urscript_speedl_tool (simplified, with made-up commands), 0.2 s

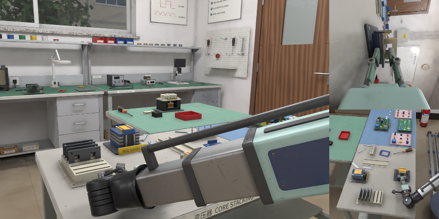R 38 300 676, 68 9 73, 7 -100 5, 22. Base. Camera 343, 0 19 98, 100 -2 0

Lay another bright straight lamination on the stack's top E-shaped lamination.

speedl(in_tool([0.067, 0.037, -0.023, 0.23, -0.04, 0.05]), a=5)
rq_move(197)
set_base([0.000, 0.000, 0.00])
